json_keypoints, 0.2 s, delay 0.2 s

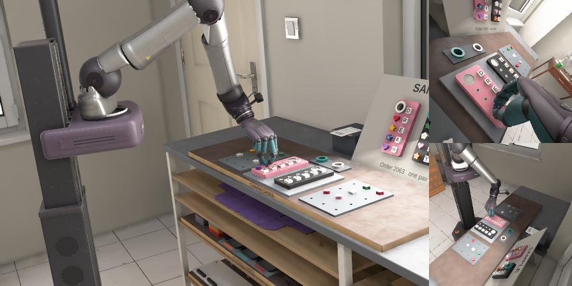R 512 35 65, 0 0 -100, 58 -81 0, 10, tips 15 33 125, 24 57 125, 6 59 126, -10 43 56, -22 42 51. Base. Camera 145 -1604 639, 12 95 -29, 98 -16 -10
{"arm": {"points": [511.8, 35.0, 184.7, 502.8, 47.5, 64.7, 520.3, 22.9, 64.6], "thumb": [14.7, 32.6, 124.8], "index": [23.9, 57.0, 125.2], "middle": [6.4, 58.6, 125.7], "ring": [-9.8, 42.9, 55.6], "little": [-21.8, 42.0, 50.9]}, "base": [0.0, 0.0, 0.000]}

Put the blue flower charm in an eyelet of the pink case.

{"arm": {"points": [512.5, 37.8, 179.8, 506.4, 46.1, 59.8, 518.0, 29.8, 59.7], "thumb": [15.6, 43.5, 121.7], "index": [22.8, 52.2, 123.5], "middle": [6.1, 52.9, 123.3], "ring": [-9.9, 43.2, 55.4], "little": [-21.1, 41.1, 51.4]}, "base": [0.1, 0.0, 0.000]}
